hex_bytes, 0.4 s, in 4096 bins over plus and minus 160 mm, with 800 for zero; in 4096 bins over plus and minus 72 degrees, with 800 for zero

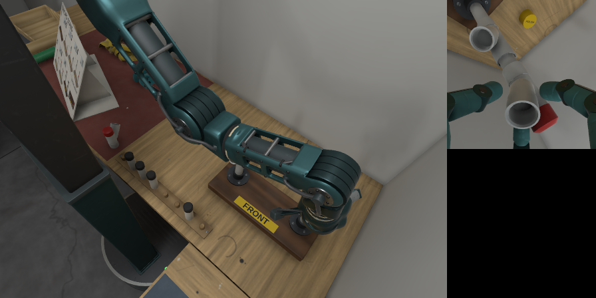R 268 530 259, 47 70 54, 19 -68 71, 45, tips 0 -31 152, 26 15 152, -27 16 152. Base. Camera 832, 5 81 58, 100 -6 0

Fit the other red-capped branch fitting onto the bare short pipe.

7FE80472F800800800A768007EB80D80780380D8157FD800800800800
